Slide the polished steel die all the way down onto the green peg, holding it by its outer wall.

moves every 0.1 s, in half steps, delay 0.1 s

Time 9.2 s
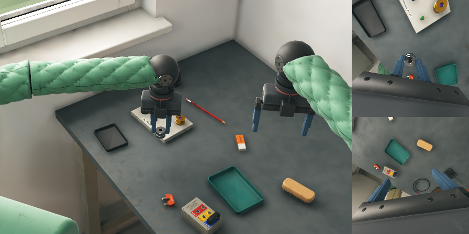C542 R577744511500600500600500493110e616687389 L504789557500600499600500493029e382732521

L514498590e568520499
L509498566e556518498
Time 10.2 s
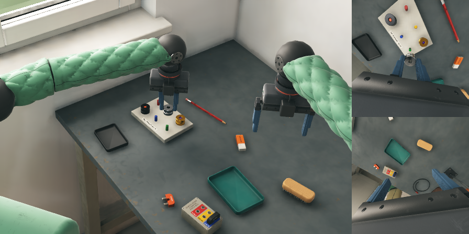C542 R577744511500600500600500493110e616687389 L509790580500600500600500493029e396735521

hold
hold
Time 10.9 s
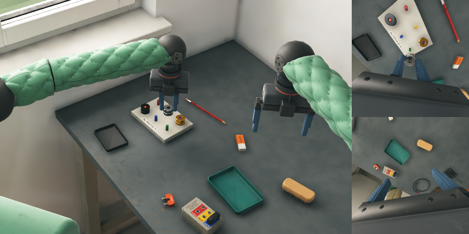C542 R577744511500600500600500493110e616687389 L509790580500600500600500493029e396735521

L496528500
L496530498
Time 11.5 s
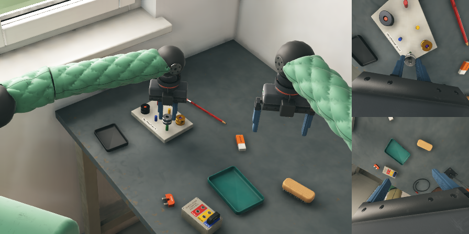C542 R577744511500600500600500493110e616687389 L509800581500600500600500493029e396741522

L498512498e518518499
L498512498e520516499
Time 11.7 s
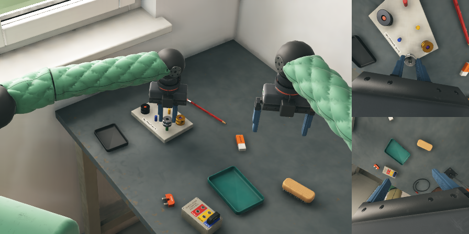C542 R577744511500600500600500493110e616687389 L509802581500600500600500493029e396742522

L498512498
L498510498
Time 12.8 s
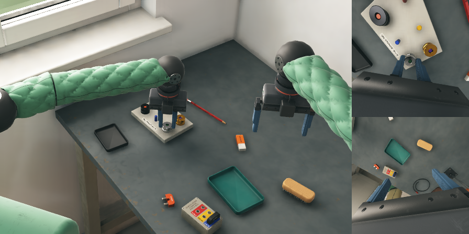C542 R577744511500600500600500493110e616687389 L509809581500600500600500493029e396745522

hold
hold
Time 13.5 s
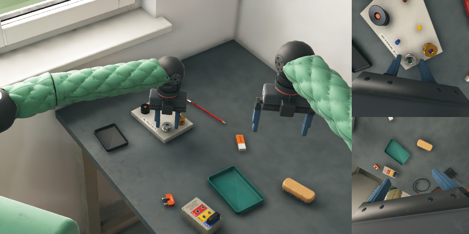C542 R577744511500600500600500493110e616687389 L509809581500600500600500493046e396745522

L498444498
L498424498e518470493
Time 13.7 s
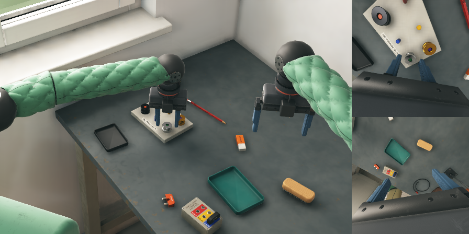C542 R577744511500600500600500493110e616687389 L509806581500600500600500493046e396743522

L496410498e524460493
L498412498
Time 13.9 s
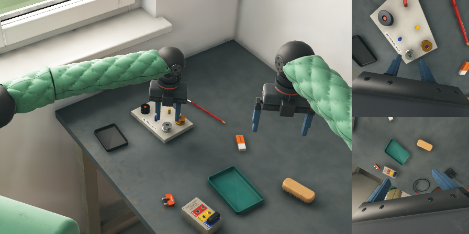C542 R577744511500600500600500493110e616687389 L509798581500600500600500493046e396739521

L498426498
L498446498
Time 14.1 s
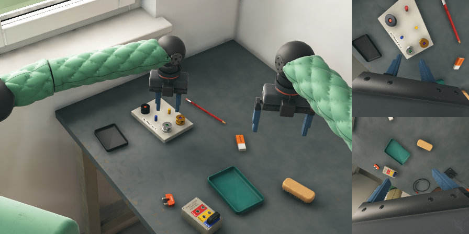C542 R577744510500600500600500493110e616687389 L509789581500600500600500493046e396734521

L498468498
L498484498
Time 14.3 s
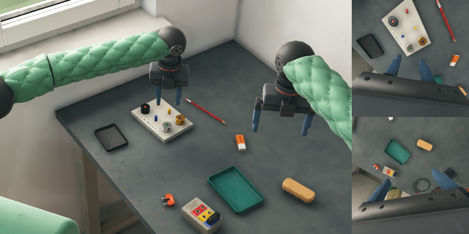C542 R577744511500600500600500493110e616687389 L509783581500600500600500493046e396732520

hold
hold
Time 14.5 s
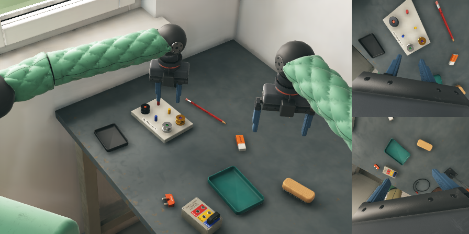C542 R577744511500600500600500493110e616687389 L509782581500600500600500493046e397731520

hold
hold
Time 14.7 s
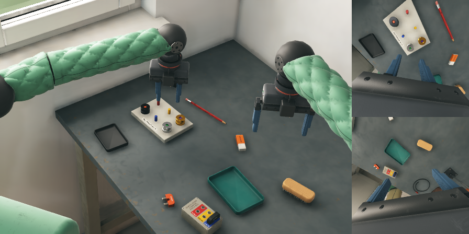C542 R577744511500600500600500493110e616687389 L509781581500600500600500493046e397731520

hold
hold
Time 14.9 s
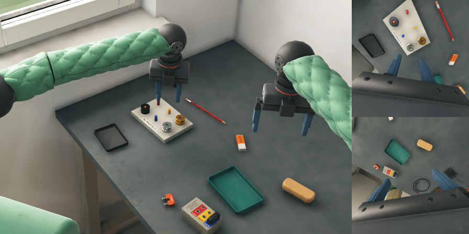C542 R577744511500600500600500493110e616687389 L509781581500600500600500493046e397731520

hold
hold
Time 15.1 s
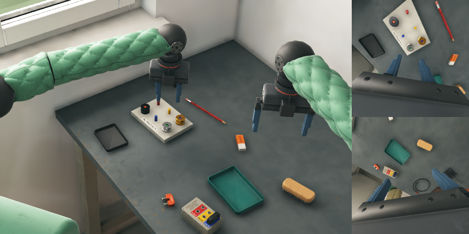C542 R577744511500600500600500493110e616687389 L509782581500600500600500493046e397731520

hold
hold
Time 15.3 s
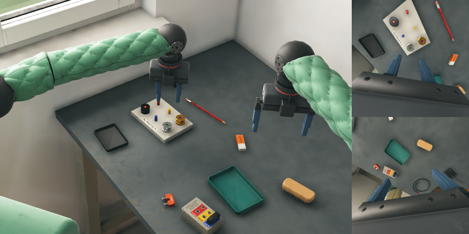C542 R577744511500600500600500493110e616687389 L509782581500600500600500493046e397731520

done
